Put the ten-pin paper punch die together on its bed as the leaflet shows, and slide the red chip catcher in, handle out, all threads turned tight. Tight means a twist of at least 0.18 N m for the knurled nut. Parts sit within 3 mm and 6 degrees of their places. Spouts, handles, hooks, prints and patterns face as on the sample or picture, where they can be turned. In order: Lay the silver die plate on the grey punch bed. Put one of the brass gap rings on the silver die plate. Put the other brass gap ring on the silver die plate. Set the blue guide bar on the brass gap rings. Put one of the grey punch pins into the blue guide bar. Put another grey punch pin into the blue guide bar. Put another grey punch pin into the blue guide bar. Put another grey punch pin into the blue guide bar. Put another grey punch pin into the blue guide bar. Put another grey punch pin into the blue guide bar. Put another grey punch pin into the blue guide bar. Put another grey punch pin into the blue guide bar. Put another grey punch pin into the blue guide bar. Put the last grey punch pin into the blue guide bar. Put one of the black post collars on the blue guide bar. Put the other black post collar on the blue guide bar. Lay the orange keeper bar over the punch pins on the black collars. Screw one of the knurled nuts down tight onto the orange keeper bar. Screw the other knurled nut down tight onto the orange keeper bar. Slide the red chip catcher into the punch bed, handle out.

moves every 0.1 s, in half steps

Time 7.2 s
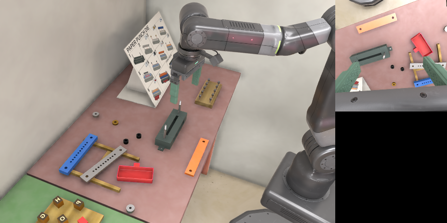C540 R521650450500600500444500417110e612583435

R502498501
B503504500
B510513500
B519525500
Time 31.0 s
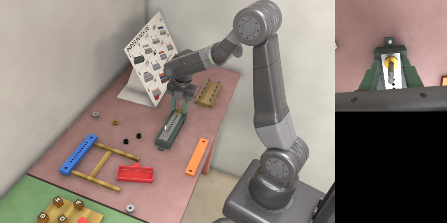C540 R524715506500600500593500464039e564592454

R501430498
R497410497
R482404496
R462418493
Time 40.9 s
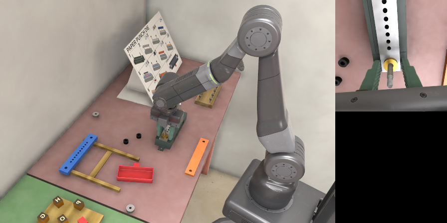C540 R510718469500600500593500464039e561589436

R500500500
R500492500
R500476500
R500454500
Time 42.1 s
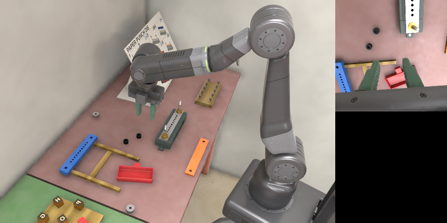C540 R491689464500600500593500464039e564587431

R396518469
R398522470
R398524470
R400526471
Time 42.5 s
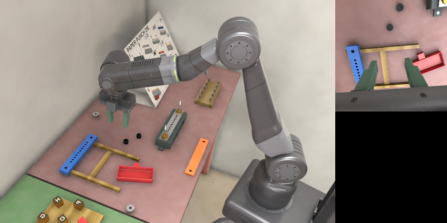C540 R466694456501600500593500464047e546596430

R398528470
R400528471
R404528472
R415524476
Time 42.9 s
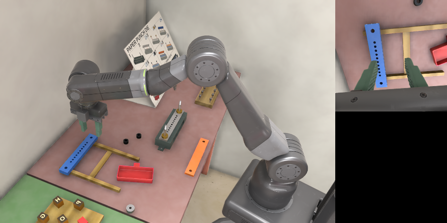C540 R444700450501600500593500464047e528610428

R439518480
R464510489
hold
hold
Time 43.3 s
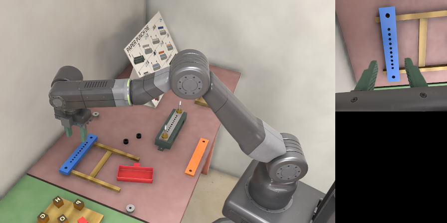C540 R434703447500600500593500464047e521617427

hold
R502498501
R502504501
R502518501
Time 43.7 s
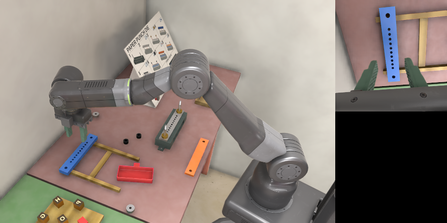C540 R434703447500600500593500464047e521617427

R503536499
R503560499
R502572501
R502568501
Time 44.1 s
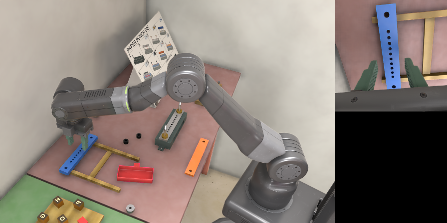C540 R434715447500600500593500464047e518621427

R504554501
R504534501
R502518501
R502506501
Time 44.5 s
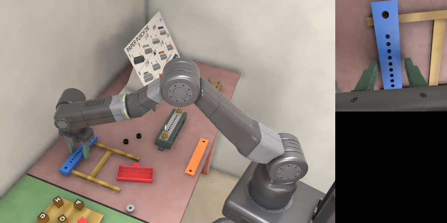C540 R434724447500600500593500464047e515624427

hold
hold
R502496501500500500460
R502498501500500500460
R503498499500500500460
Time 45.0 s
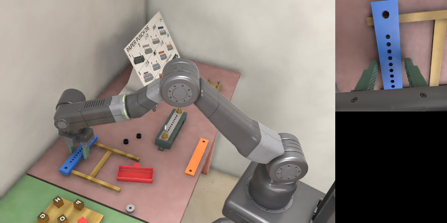C540 R434724447500600500593500464045e515625427

R503498499500500500460
R502498501500500500490
R502498501500500500490
R504492501500500500490
R506478502
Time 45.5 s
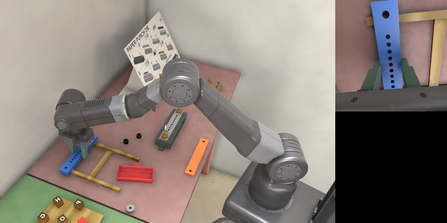C540 R435724447500600500593500464033e515625427

R518462509
R547452523
R576452536
R593456544
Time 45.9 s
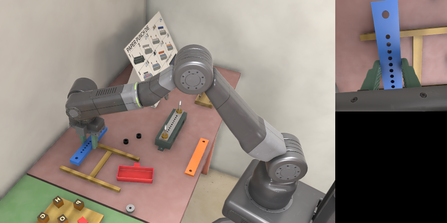C540 R446715453500600500593500464033e523615429

R598462546
R600466548
R601468549
R601470549
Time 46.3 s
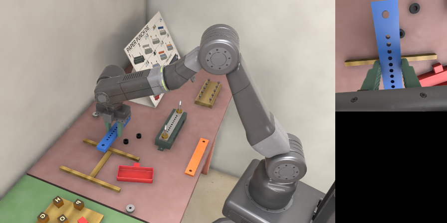C540 R467709463500600500593500464033e538602434

R601470549
R601470549
R601472549
R601474549
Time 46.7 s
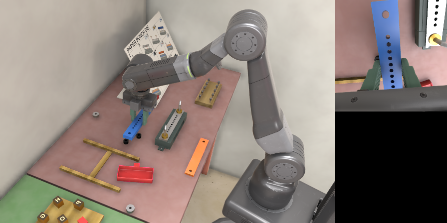C540 R485704472500600500593500464033e553593437

R601474549
R601476549500500500500
R598480548
R591484543
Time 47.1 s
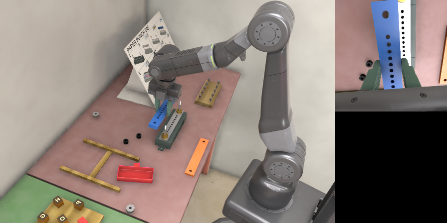C540 R509699484499600500593500464033e568586439

R575494535
R544508520
R516514508
R504508501
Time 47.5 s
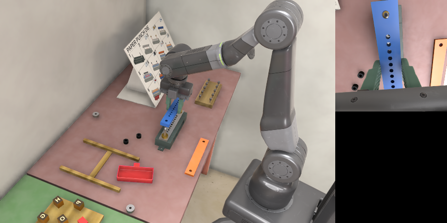C540 R517701488500600500593500464033e572585440

hold
hold
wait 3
R498498499
hold
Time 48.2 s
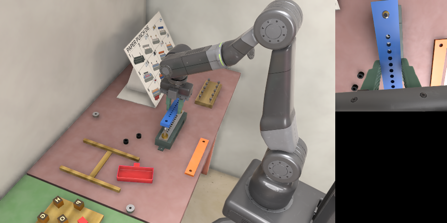C540 R517701488500600500593500464033e572585440

hold
hold
R503498499
R503502499
R503506499
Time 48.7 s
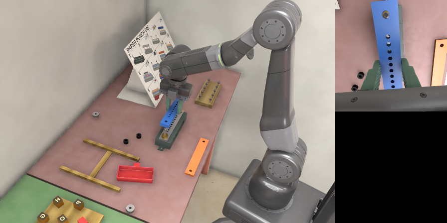C540 R517702488500600500593500464033e572585440

R503508499
R503508499
R501508498
R501508498
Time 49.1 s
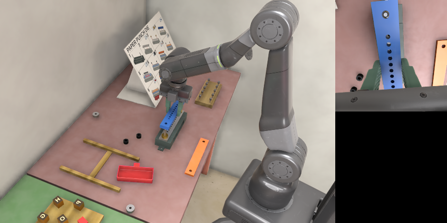C540 R517704488500600500593500464033e570586441

R503508499
R502508501
R500508500
R501508498
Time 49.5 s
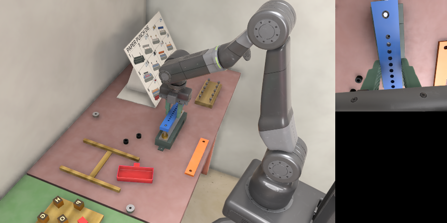C540 R517707488500600500593500464033e569587442

R503508499
R503508499
R503510499
R503510499
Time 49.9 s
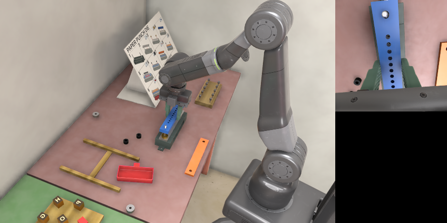C540 R517709488500600500593500464033e567587442

R503508499
R503508499
R501508498
R501508498
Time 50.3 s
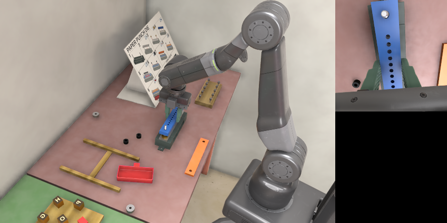C540 R517712488500600500593500464033e566588443

R503508499
R503508499
R502508501
R502508501
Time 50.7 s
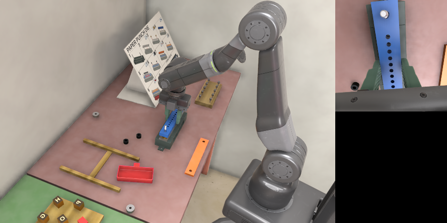C540 R517714488500600500593500464033e564589444

R501508498
R501506498
hold
hold
R501496498
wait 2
R503498499
R503500499500500500513
hold
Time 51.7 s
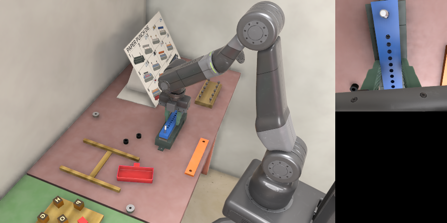C540 R517716488500600500593500464033e563589445

hold
hold
hold
hold
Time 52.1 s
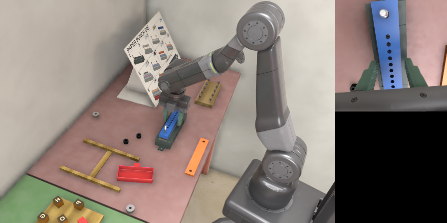C540 R517716488500600500593500464046e563589445

R502494501
R502482501
R506464506
R515444522
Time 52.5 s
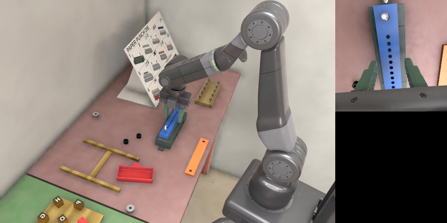C540 R518710489500600500593500464046e566588444

R529436542
R544448562
R551468578500500500476
R554486585
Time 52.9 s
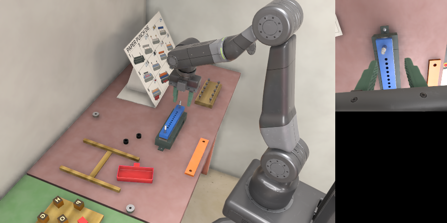C540 R527701503500600500593500464046e573586446

R557498584
R555510583
R555520583
R553528583
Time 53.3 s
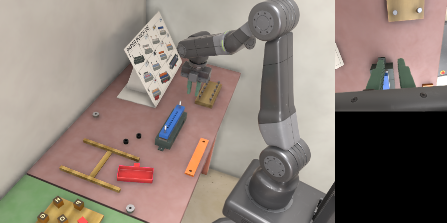C540 R538704522500600499593500464022e574589456

R551534578
R548538573
R542536562
R529528542
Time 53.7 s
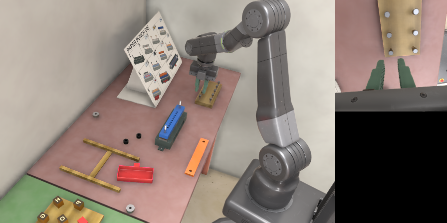C540 R548712536500600499593500464022e573594468

R517518525
hold
hold
R501498496
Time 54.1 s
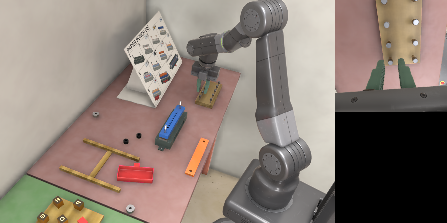C540 R549714539500600500593500464022e573596471

hold
R501498498
hold
R499496497
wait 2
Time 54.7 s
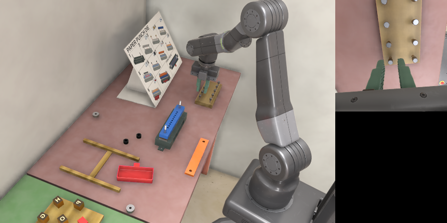C540 R549713539500600500593500464022e573595471

hold
R499506496
R498516495
R496524494
R497528497
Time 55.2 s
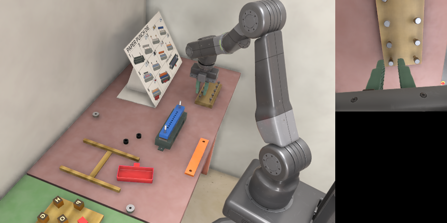C540 R548717538500600500593500464022e571597473

R499522496
R501512498
R501504498
hold
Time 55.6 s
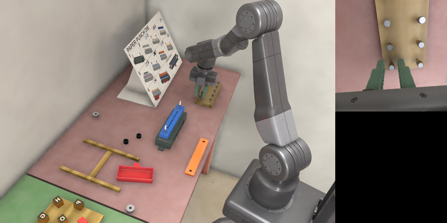C540 R548720538500600500593500464022e570598474

hold
R501498498500500500478
hold
hold
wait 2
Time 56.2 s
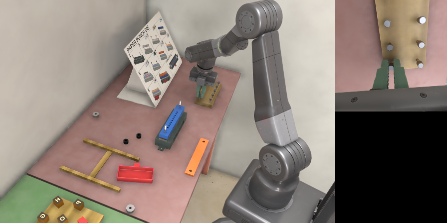C540 R548720538500600500593500464008e570598474

hold
R501490496
R501478496
R501460498
R501446498
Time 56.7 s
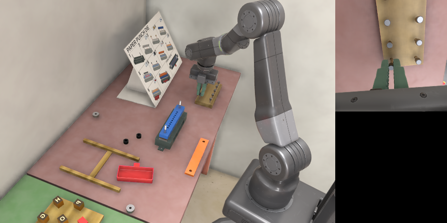C540 R548716538500600500593500464008e571596472

R493442485
R479452463
R467464439
R458472421
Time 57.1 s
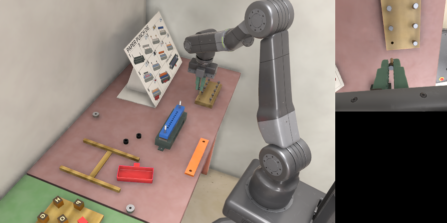C540 R545707533500600500593500464008e574591463

R451476412
R449478412
R449482410
R449486410
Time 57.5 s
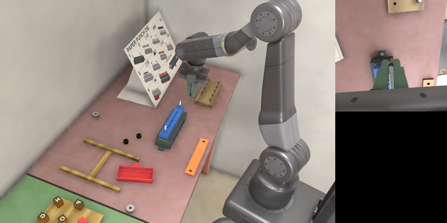C540 R533702512500600500593500464008e574587451

R449488410
R449490412
R449494410
R449498410
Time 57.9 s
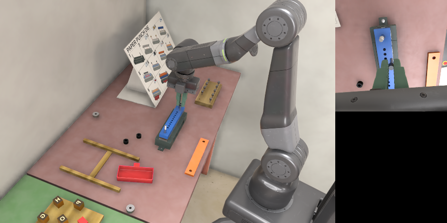C540 R522700493500600500593500464008e574585441

R452502415
R459508426
R470516447
R484522473
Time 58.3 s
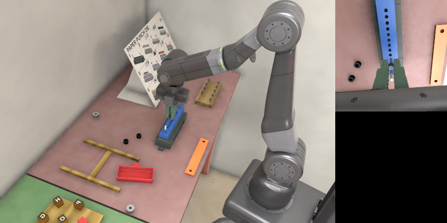C540 R513702478500600500593500464008e572585436

R496520492
hold
R503502499
hold
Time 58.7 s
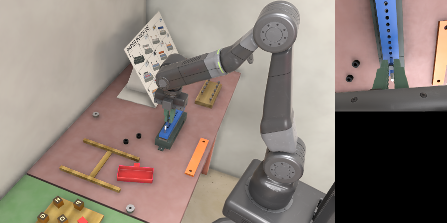C540 R513704477500600500593500464008e570585437

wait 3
R501500503
hold
hold
R503498499
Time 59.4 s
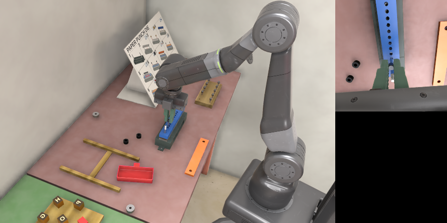C540 R513705477500600500593500464008e570585437

hold
R503500499
R501502498
R501504496
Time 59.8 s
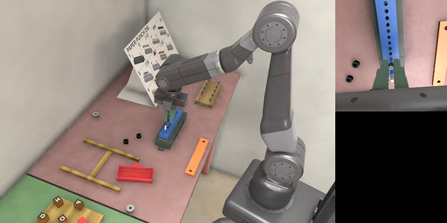C540 R513705477500600500593500464008e570585437

R501508496
R501510498
R502510501
R502510501
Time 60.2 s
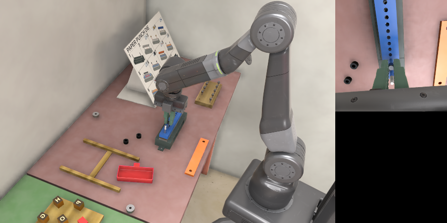C540 R513707476500600500593500464008e569586437

R502510501
R501510498
R501510498
R503510499
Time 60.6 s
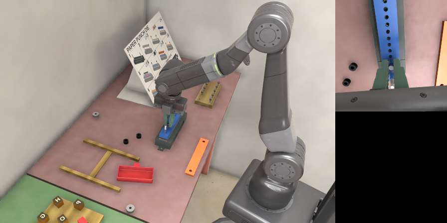C540 R513710476500600500593500464008e567587438

R502512501
R502512501
R503510499
R503506499
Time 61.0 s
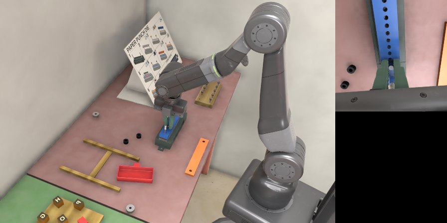C540 R513712476500600500593500464008e565587438

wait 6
R502498501500500500514
hold
hold
R501500498
hold
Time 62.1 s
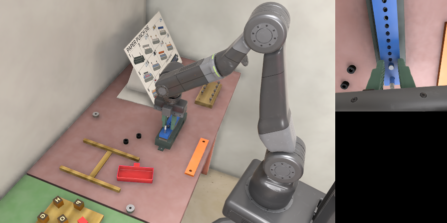C540 R513712477500600500593500464022e565587438

hold
R502494501
R502482501
R508474507
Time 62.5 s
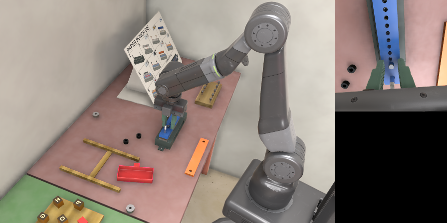C540 R513711477500600500593500464022e566587438

R525472526
R543476547
R556486564
R562498575
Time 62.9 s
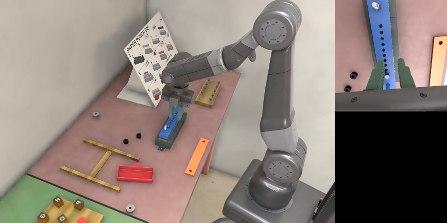C540 R520706486500600500593500464022e572585440

R565504579
R567506579
R568510577
R566512577
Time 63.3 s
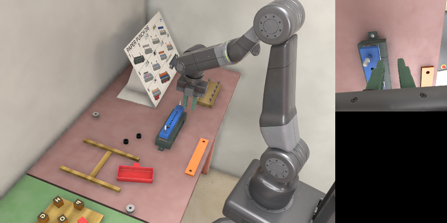C540 R534707503500600499593500464022e575586448

R564512576
R565512579
R566514577
R564514576
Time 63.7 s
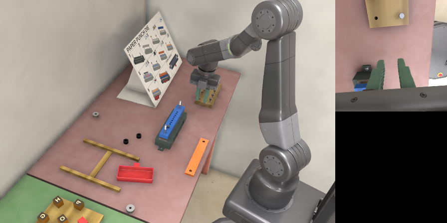C540 R546710517500600499593500464022e576589458

R562514571
R554512562
R539508546
R523506525
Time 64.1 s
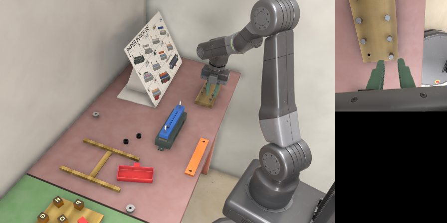C540 R559713533500600499593500464022e578592467

R509502510
hold
hold
hold
hold
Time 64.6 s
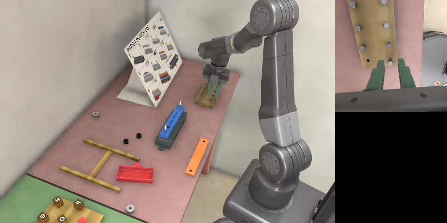C540 R560714534500600500593500464022e578592469

R499498496
hold
R499498496
hold
